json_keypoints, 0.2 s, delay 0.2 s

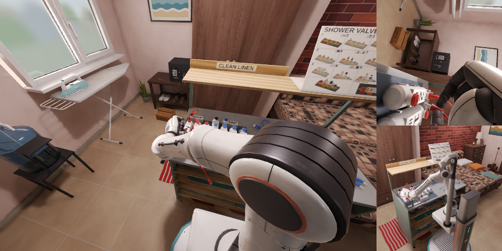R 547 318 986, 67 -51 -53, 64 76 8, 0, tips 26 51 155, 26 78 157, 9 64 89, -15 61 79, -32 60 72. Base. Head 14 43. Camera 21 177 1541, 71 17 -69, 23 -97 0
{"arm": {"points": [466.8, 379.3, 1049.8, 541.0, 310.0, 985.1, 553.9, 325.2, 986.6], "thumb": [26.2, 51.2, 154.6], "index": [26.4, 77.7, 156.8], "middle": [9.1, 63.9, 88.7], "ring": [-14.7, 61.2, 79.0], "little": [-31.8, 59.9, 72.0]}, "base": [0.0, 0.0, 0.000], "head": [0.236, 0.757]}

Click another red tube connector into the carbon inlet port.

{"arm": {"points": [469.4, 384.0, 1046.2, 542.3, 313.3, 981.5, 555.2, 328.5, 982.4], "thumb": [27.4, 64.1, 147.6], "index": [28.7, 66.9, 151.0], "middle": [9.1, 64.9, 87.7], "ring": [-15.0, 61.6, 78.5], "little": [-30.8, 59.9, 71.0]}}
